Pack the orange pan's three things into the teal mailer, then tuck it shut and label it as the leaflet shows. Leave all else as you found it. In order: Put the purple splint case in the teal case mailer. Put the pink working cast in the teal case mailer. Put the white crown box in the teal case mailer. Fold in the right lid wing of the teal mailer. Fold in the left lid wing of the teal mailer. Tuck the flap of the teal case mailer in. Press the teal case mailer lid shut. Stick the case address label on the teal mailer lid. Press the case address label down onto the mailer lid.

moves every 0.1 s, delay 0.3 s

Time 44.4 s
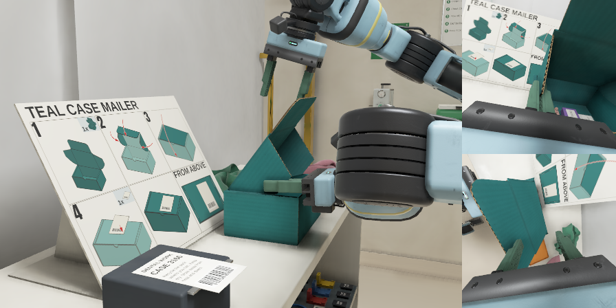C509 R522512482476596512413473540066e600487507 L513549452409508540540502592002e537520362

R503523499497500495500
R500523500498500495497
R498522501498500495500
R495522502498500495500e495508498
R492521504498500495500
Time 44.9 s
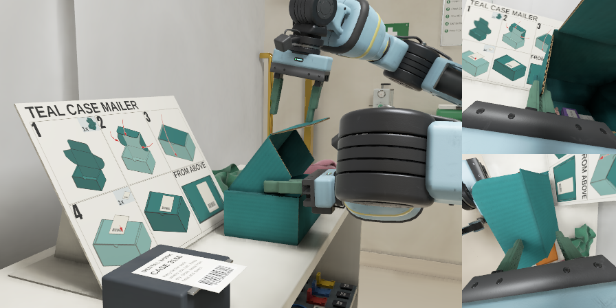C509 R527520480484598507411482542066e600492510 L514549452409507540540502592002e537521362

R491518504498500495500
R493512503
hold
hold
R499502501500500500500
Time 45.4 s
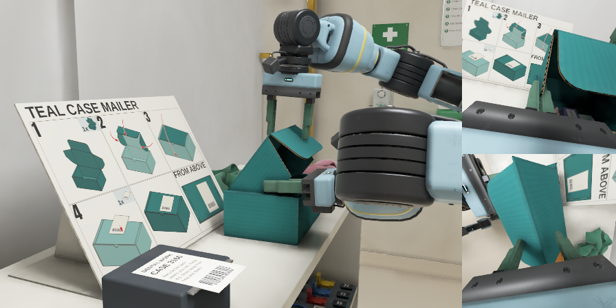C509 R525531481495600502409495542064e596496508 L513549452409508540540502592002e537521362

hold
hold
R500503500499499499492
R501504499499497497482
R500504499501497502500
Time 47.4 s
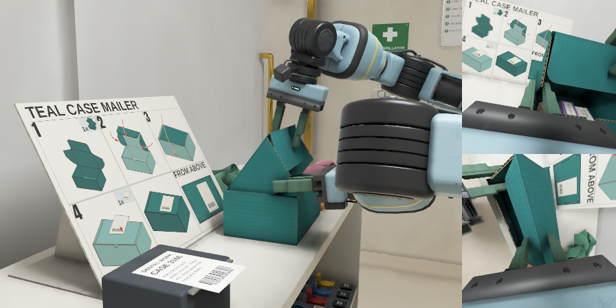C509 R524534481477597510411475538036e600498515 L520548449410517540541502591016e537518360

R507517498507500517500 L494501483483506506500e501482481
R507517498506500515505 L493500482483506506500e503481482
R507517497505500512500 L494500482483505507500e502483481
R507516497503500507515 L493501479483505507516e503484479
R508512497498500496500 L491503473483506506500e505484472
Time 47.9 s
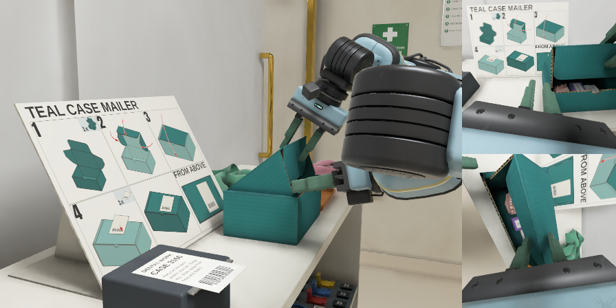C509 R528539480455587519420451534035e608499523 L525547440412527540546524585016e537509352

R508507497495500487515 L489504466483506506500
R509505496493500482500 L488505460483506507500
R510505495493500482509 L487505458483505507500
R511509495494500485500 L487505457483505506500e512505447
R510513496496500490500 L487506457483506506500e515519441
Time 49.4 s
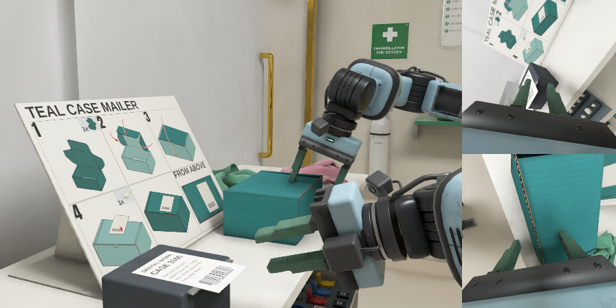C509 R538558475470594513413467537076e606506525 L507554378415533540538592504032e567518282

L497500493497501501500
hold
L500500500
hold
R500499501499500499460 L499500501
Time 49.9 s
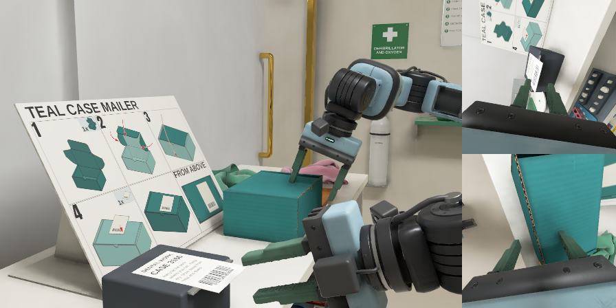C509 R538558475470594513413467537076e606506525 L503555365415534540531594486032e580524273

R499486501499500497460 L492499505
R497472501498500495460 L484498509
R491462502497500492460 L482499510
R484461505496500489465 L484500508500500500468
R477465507495500488500 L490500504
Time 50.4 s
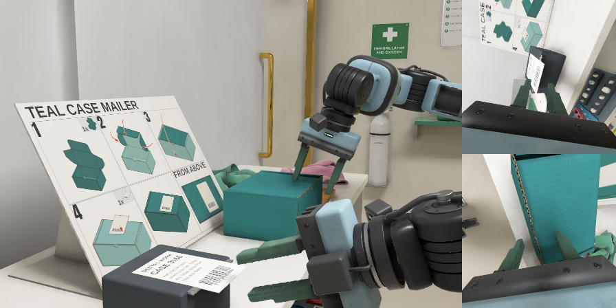C509 R538554476472595512412470537055e606505524 L501555366415534540531594486032e578523274

R474471508495500489500
R474475509496500490500e480488467
R476478508497500492500
R483485506498500495500
R492494503
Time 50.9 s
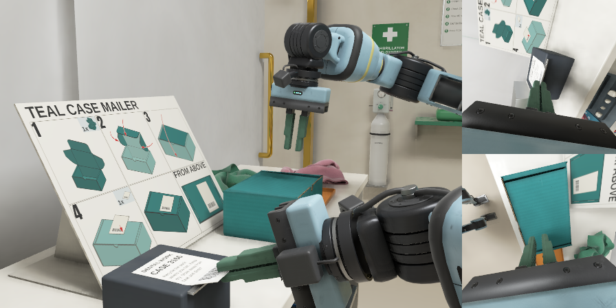C509 R527535479492600503408491539013e599499514 L495555369415534540531594486000e572521278

hold
hold
L500498500
L498489501
L495479503
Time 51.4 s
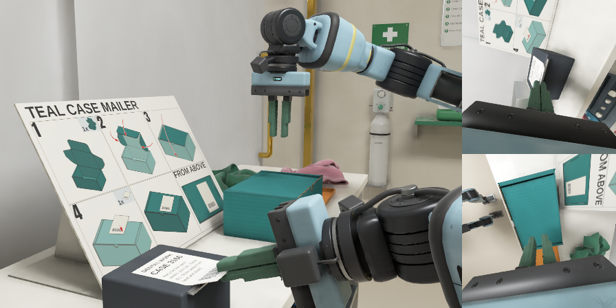C509 R521530481498600501408498539013e593496502 L495555369415534540531594486000e572521278

L487477507
L480481510
L482479509
L489474507
L499471512
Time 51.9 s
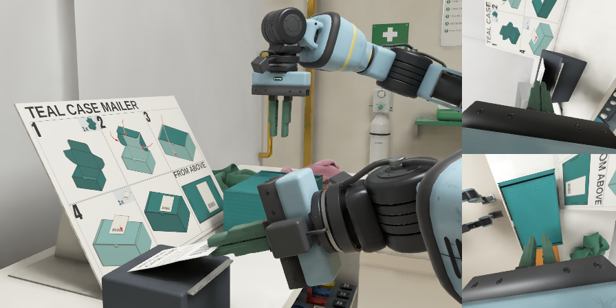C509 R521530481498600501408497539013e593496503 L491547371415534540531594485000e571519279

L506473521
L513482534
L518491545
L520497550
L520499551500499500500
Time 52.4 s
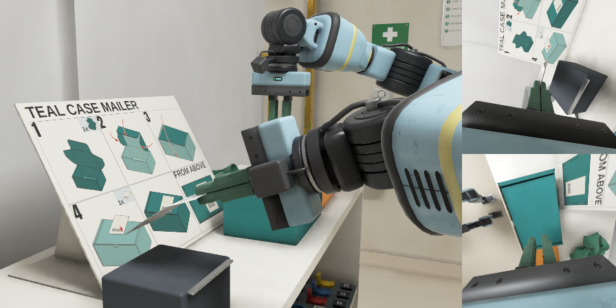C509 R521530481498600501408497539013e593496503 L489534379415534540531594486000e565513284

L520500551e471485549
L520501551e475484552
L520500551e479486555
L520500551500499500500e482489557
L520500550e486492557
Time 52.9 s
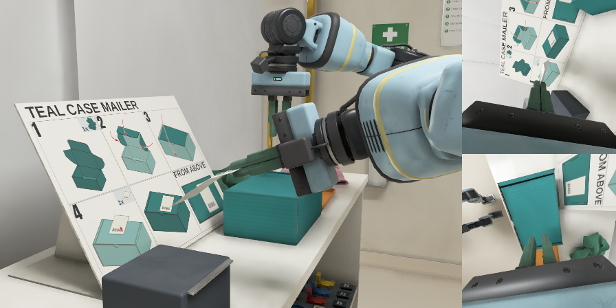C509 R521530481498600501408498539013e593496503 L499532404415534539531594486000e549505306

L520500550e491493558
L520500551e495495558
L521500552e499497559
L520500551500499500500e503498557
L520501551e507500557
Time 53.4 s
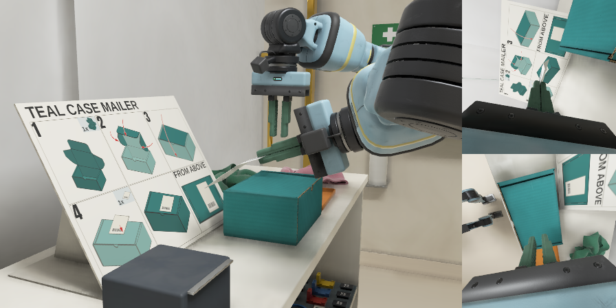C509 R521530481498600501408498539013e593496503 L510532434414534538531594486000e540499336

L521505550e510503554
L520507550e513505552
L518511546500500500500e515510550
L517515542e516512545
L512513529500500500500
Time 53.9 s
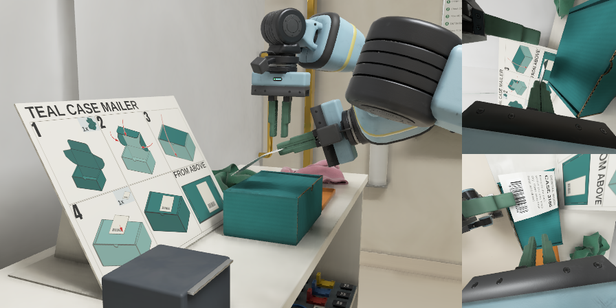C509 R521530482498600501408498539013e593496503 L521534462414534537531594486000e543498367

L507507517
L502503506
hold
L500500500
hold
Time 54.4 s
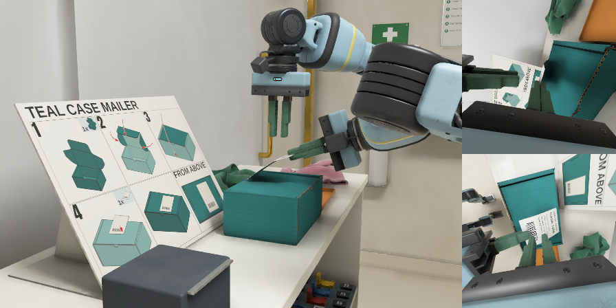C509 R521530482498600501408498539013e593496503 L528539478413534536532594486000e549503387

R499502501 L501501500
R495508502 L506508496
R490516504 L511515492
R487524505 L511518493
R487528505 L508518496
R489528505500501500500 L505516498
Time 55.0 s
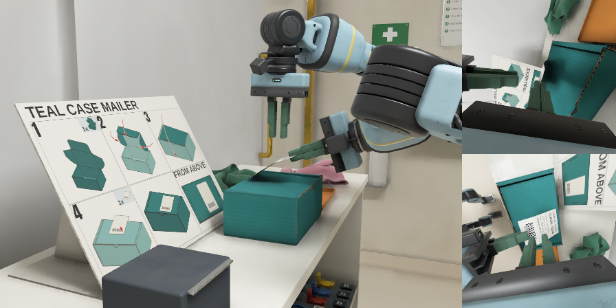C509 R520531482498600501408497539013e593497502 L529541478414534537531594486000e549504387

R492527504 L503512499
R495524502 L501508499
R497521501e500507503 L501506500
R498519500 L500503500
R499515500 L500500500500500500510
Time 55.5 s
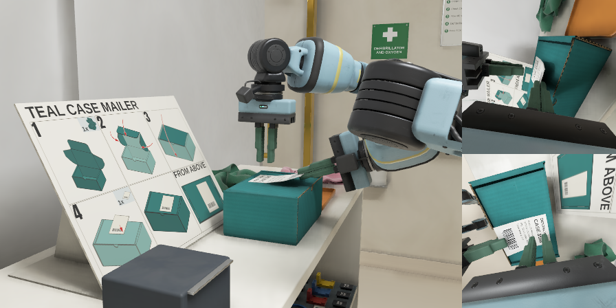C509 R515546485498600501408498540013e589504501 L533549476413534537532594487000e548509388

R500509500 L500498500500500500509
R500504501 L502496499
L513496494
R500504501 L523495486e502492500
L519490473e496487487
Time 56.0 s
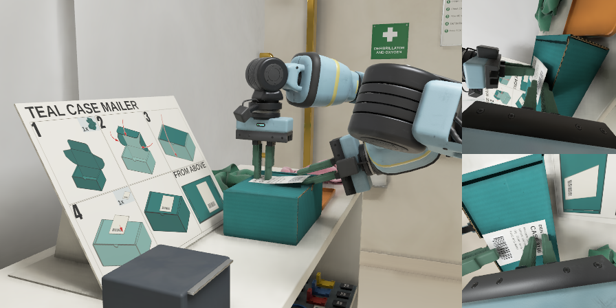C509 R514553485498600501408497540013e589508502 L533550475413534537531594487008e548509388

R500503501 L503485462500499500540e489485472
R501497500 L491482456500499500540e485486461
R504491499500500500515 L487482456500500500540e486485456
R514488495 L486482456500500500535e488484452
R524491491 L487482457
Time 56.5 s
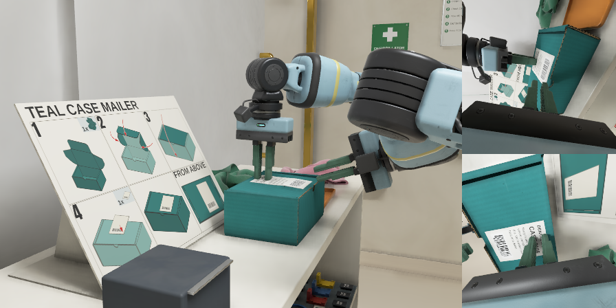C509 R514554485498600501408497540013e589508502 L539546465413534537531594487010e546504383

R529499489 L489484462
R527506489 L491487471
R516512493 L494493484
R506513498e503502505
R501509500e501499501 L499500499
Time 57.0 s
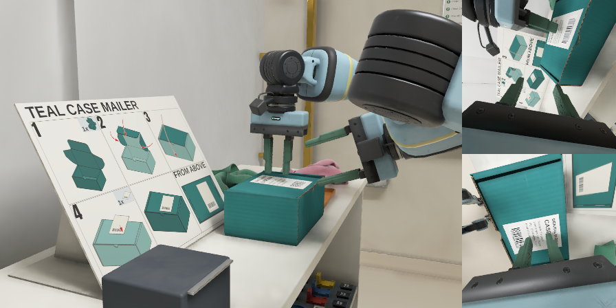C509 R523550481497600501408497539028e594506510 L533536442414534537531594487060e541498358

R500503500500500500500 L500500500
hold
hold
hold
hold
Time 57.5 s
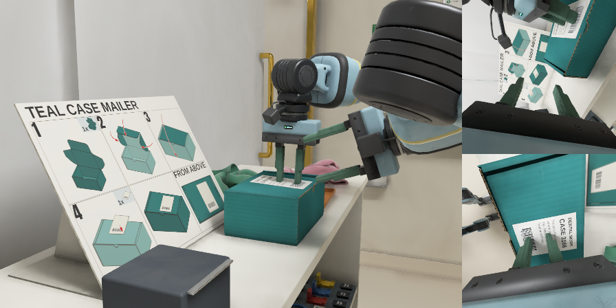C509 R527554479497600501408497540028e596506513 L532534438413534537531594487060e541497353

R501488501
R503473503
R511462509
R521465517501500500532
R529474525
R534485530
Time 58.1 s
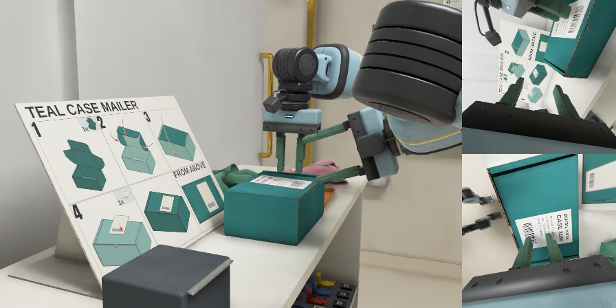C509 R528547480497600501408497540028e597504513 L531535438413534536532594487060e541497353

R537490533e534497531
R537491532e536497529
R533493527e531500523
R526495522e525501517
R514497513
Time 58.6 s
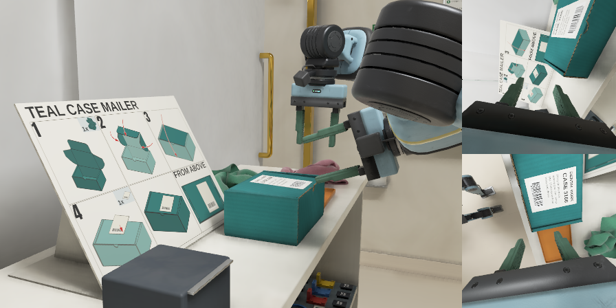C509 R543536493497600502408497540060e611500526 L531535438413534537531594487060e541497353

R505498504
hold
hold
hold
hold
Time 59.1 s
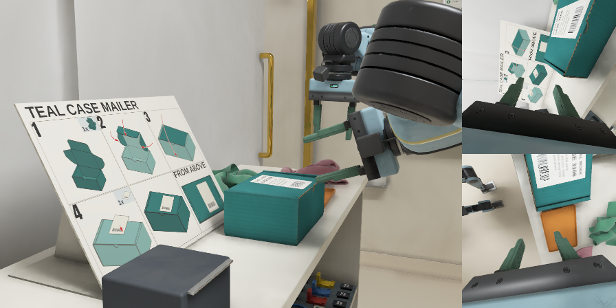C509 R554534502497600501408497539060e622500534 L531535438413534537531594487060e541497353

hold
hold
hold
hold
hold
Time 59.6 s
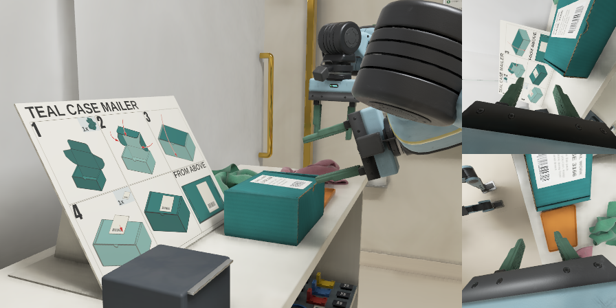C509 R554534502497600501408497540060e622500534 L531535438413534536531594487060e541497353

hold
hold
hold
hold
hold
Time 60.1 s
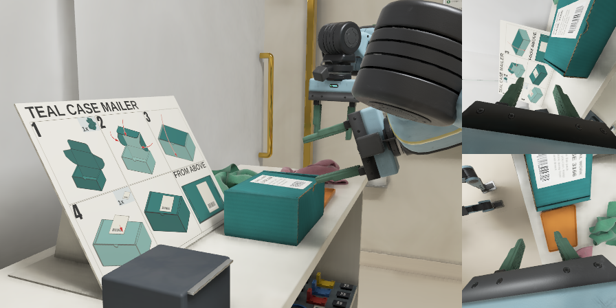C509 R554534502497600501408497540060e621500534 L531535438413534536531594487060e541497353

done
